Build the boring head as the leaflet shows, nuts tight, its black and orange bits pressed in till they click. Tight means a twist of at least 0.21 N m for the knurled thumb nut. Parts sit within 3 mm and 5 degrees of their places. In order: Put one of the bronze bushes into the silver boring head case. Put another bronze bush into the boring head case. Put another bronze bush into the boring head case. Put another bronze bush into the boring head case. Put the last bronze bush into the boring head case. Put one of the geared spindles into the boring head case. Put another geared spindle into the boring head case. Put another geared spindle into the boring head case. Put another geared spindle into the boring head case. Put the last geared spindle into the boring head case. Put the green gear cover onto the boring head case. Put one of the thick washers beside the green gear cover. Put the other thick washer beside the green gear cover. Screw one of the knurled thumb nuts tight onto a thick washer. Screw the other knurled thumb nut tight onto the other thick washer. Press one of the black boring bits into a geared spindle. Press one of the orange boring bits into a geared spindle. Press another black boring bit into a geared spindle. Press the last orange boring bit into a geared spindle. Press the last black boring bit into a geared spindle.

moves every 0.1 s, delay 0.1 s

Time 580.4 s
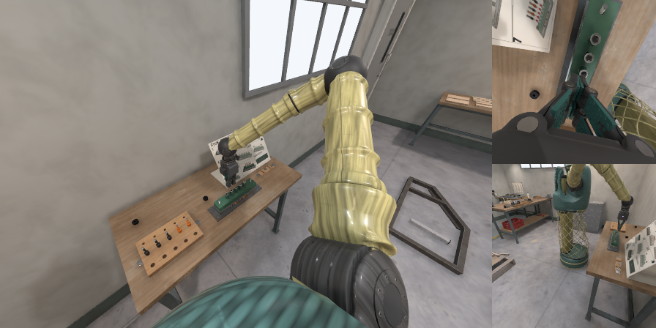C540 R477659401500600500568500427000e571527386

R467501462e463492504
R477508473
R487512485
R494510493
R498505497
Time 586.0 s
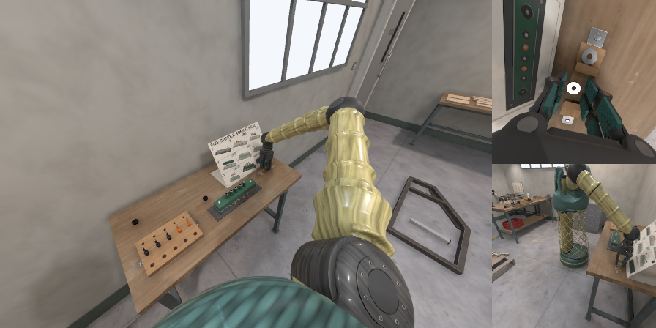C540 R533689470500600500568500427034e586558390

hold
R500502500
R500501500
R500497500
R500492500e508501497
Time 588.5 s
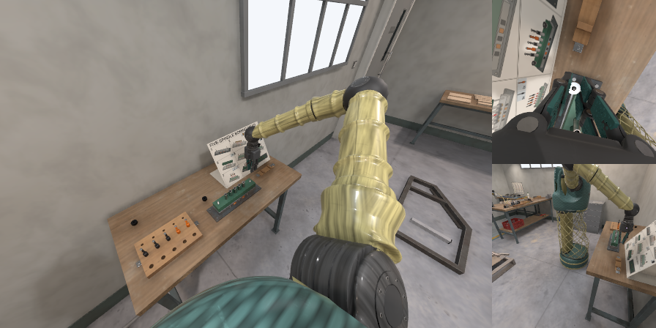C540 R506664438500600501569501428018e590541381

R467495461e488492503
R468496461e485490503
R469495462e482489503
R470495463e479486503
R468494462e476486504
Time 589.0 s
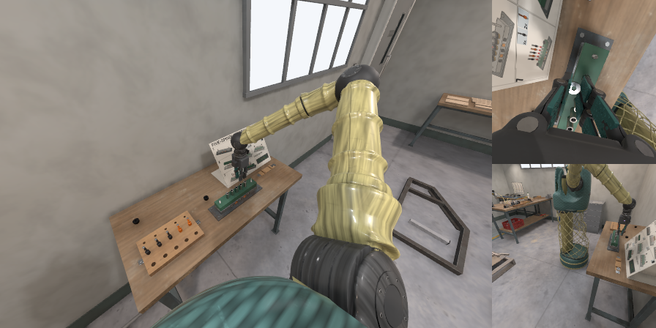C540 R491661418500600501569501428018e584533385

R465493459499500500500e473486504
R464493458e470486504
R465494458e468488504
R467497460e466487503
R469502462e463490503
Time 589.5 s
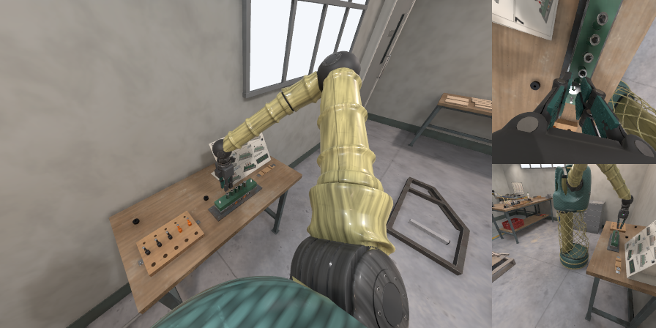C540 R473658397501600501569500428018e568526388

R474506469e467496504
R482510479e476501504
R490510489e486504504
R497508495
R500504499
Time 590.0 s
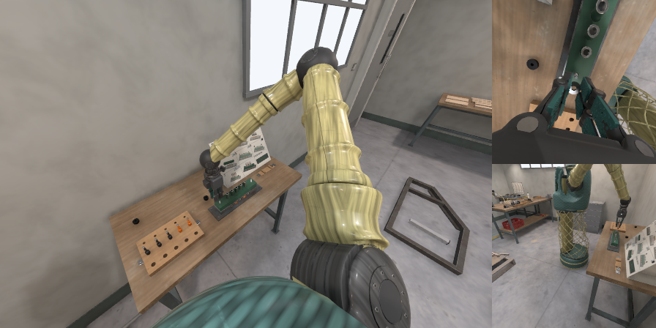C540 R463662385500600500569500428018e552524389

hold
R500500500
hold
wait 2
R500500500
R501500501
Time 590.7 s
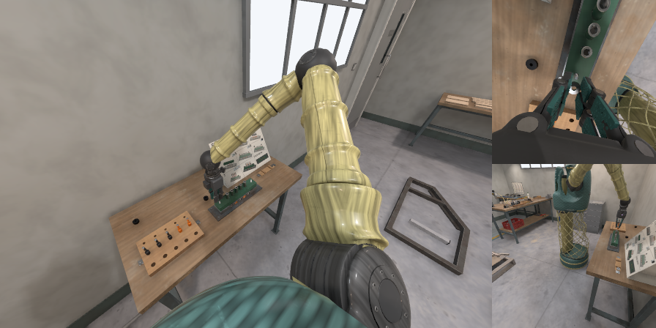C540 R463663384500600500569500428018e552524389

hold
hold
hold
R503504501
R506510502
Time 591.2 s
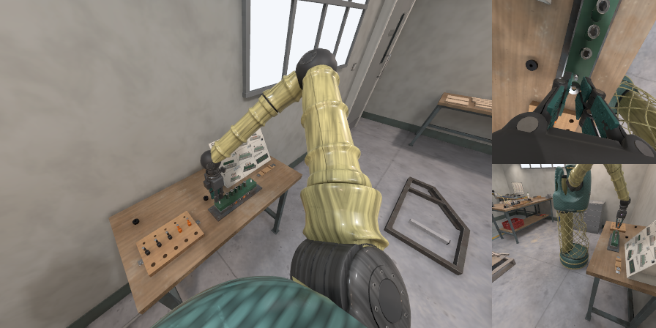C540 R463663385500600500569500428018e552524389

R505513502
R501514501
R499512500
R499509499
R500504499
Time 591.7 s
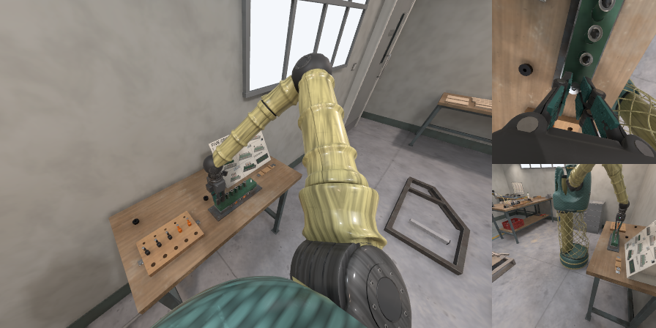C540 R465670386500600500569500428018e550527391

Re502503501
hold
hold
R500506499
R500512499
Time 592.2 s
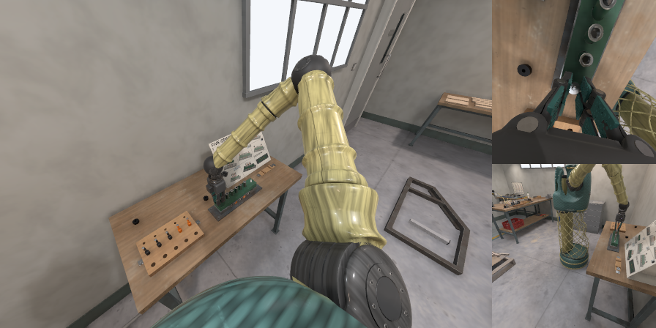C540 R465671386500600500569500428018e550528391

R500510500
R500505500
hold
R500501499500500500514
hold
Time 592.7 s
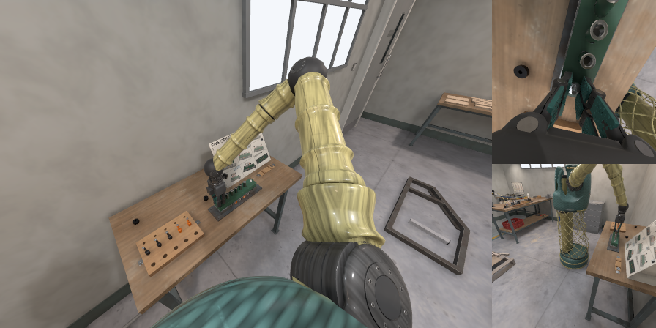C540 R465674386500600500569500428018e548530392

hold
hold
hold
hold
R499500500
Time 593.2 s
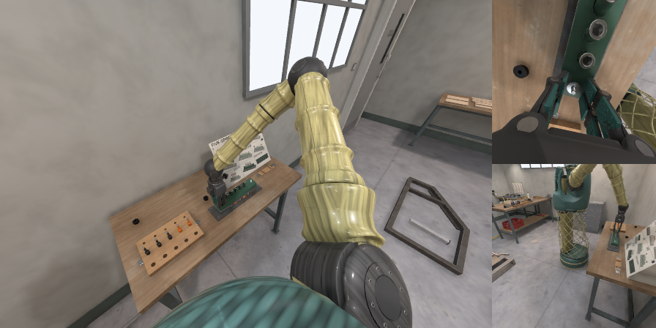C540 R465674386500600500569500428031e548530392

R499492500
R500480501e513493496
R503465503e524486492
R508457507e531483489
R516464518e537489489
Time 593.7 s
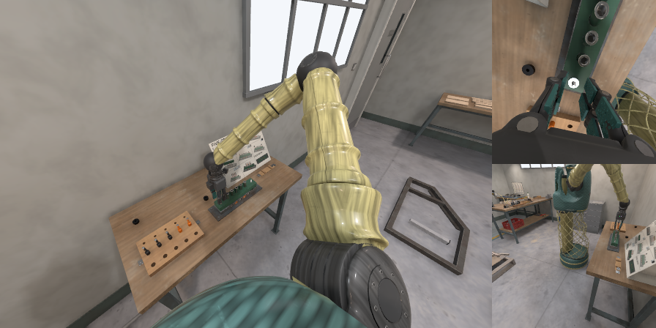C540 R466664387500600500569500428032e553526390

R525479529e541501492
R532495537e540508494
R535505540e535514496
R536510540e532517497
R535509540e530517497
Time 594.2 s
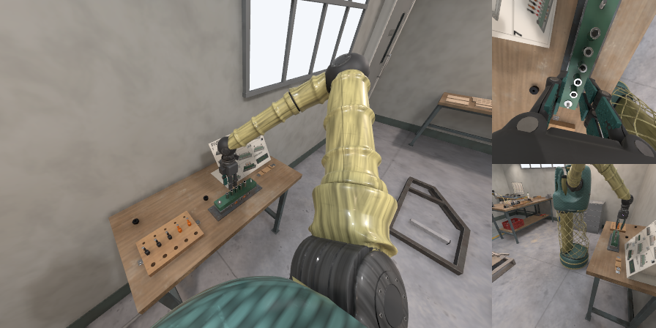C540 R481657404500600500569500428032e574527386

R536509540e528515496
R536510540e526516496
R536510540e524516496
R535510540e520516497
R534510540e516516498
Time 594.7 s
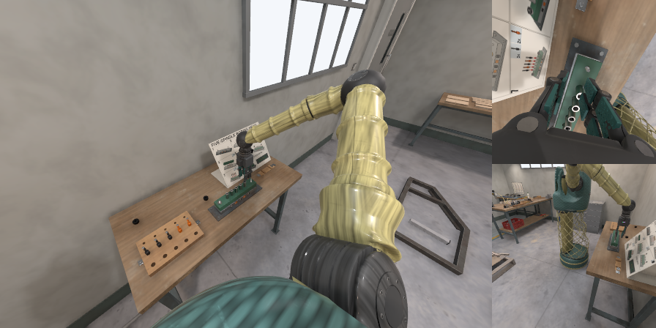C540 R500663426500600499569500428032e589536384

R534510539e514515498
R535509539e512514498
R535509540e510514499
R535509540e507514500
R535510540e504513501
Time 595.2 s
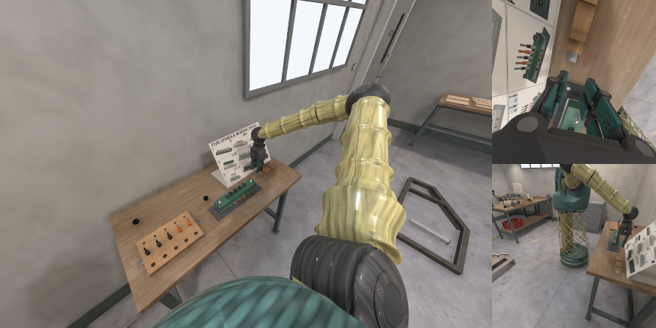C540 R519668448500600499569500428032e597545383

R535509540e502513502
R535509540e499514504
R535509540
R534510539
R531512536
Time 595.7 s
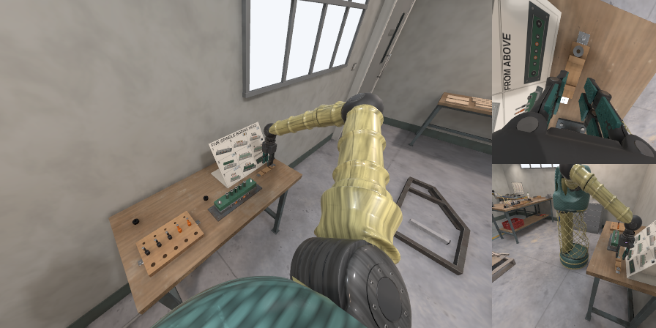C540 R538674470500600499569499428032e597553385

R527516530
R517518520
R508517510
R500510502
R497504498
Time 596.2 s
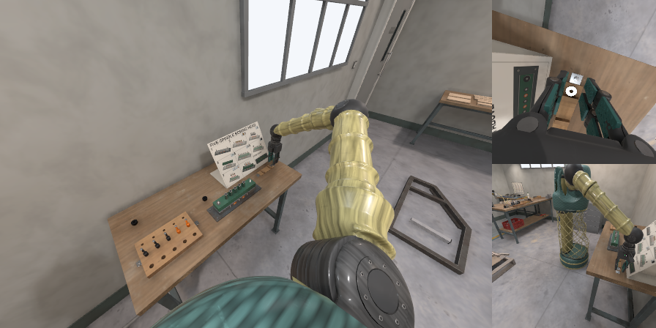C540 R547684480500600499569499428032e588559386

hold
R496498495
hold
hold
hold
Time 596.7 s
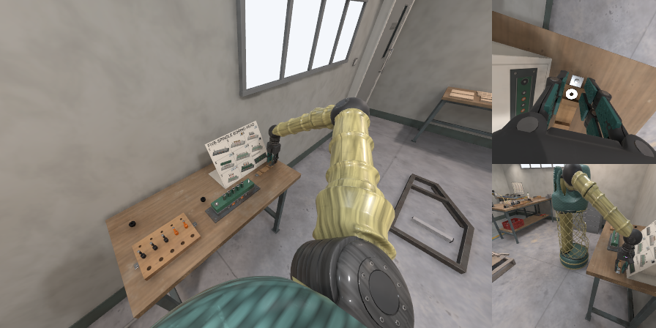C541 R543685477500600500569500428032e584558383

hold
R498498497
hold
R498499497
R498499496
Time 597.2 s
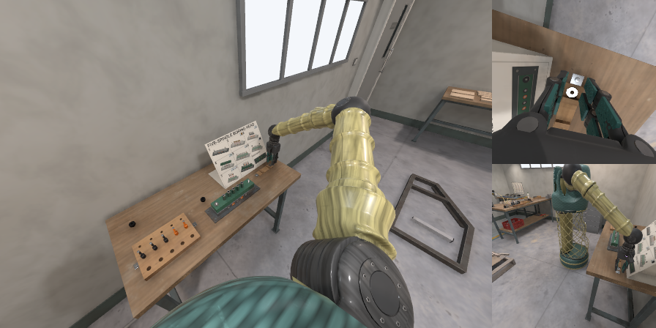C541 R542684476500600500569500428032e584557383

R498499496
hold
hold
hold
R501506498500501500500
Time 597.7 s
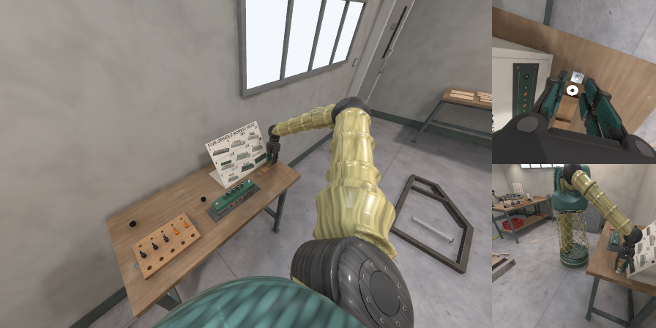C541 R543684477500600500569500428032e585557383

R501511497
R501512497
R500511498
R500507499e496518504
hold
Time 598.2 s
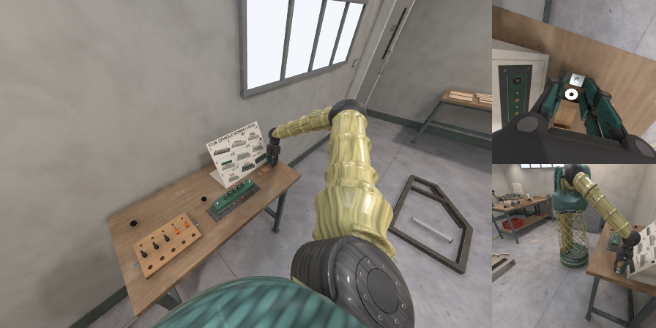C540 R544689477500600500568500427032e585559386

hold
hold
R500501498
R500501498500500500468
hold
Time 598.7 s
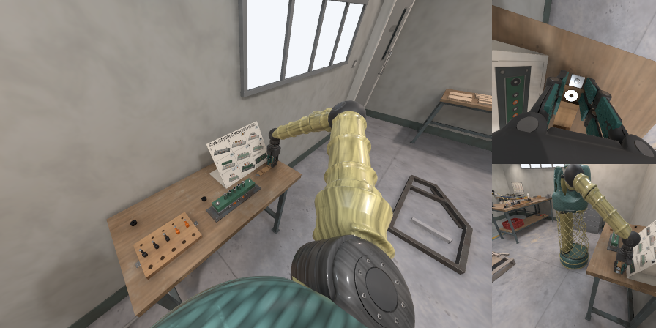C540 R544689478500600500568500427032e586561386

hold
hold
R500499498
R500495498
R500490498
R499488498
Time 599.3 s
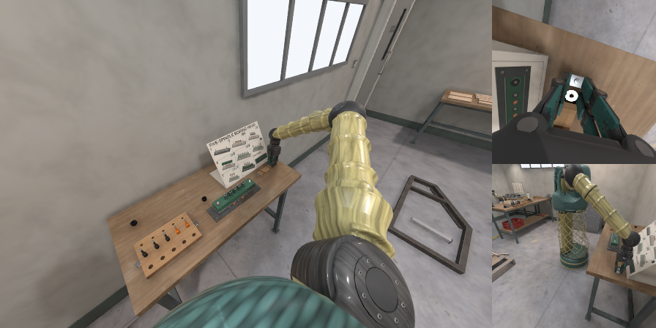C540 R545689478500600500568500427022e586561386

R498488498
R498492499
hold
R499499498
hold
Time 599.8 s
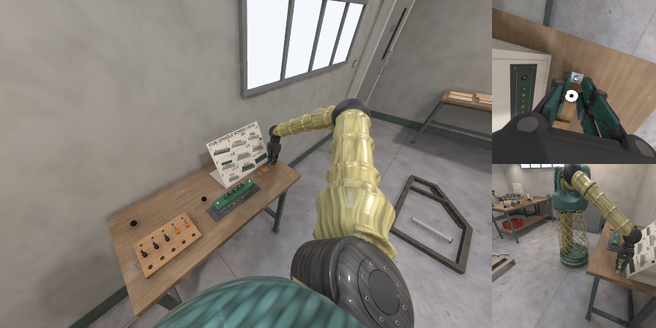C540 R544684478500600500568500427022e587559385

hold
hold
R499500498
R500500499
hold
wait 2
